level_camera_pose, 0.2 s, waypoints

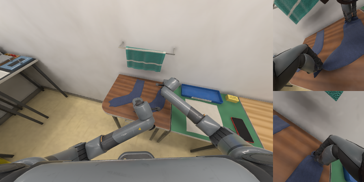R 230 608 507, -5 100 7, 28 -6 96, 0, tips 16 37 124, 24 51 125, 6 50 126, -13 48 121. L 20 588 312, -2 100 3, 23 3 -97, 0, tips 13 -40 124, 24 -48 124, 6 -51 126, -13 -48 120. Base. Head -2 52. Camera 1442, 0 78 62, 100 0 0
R558652377495600507528494596000t500500500i500500500m500500500r500500500 L505647328498600503523503403000t500500500i500500500m500500500r500500500 B500500500 E500500

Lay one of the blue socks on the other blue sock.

R556647375t507542476i498475487m500486492 Lt510460477i498524487m500515491r500499501
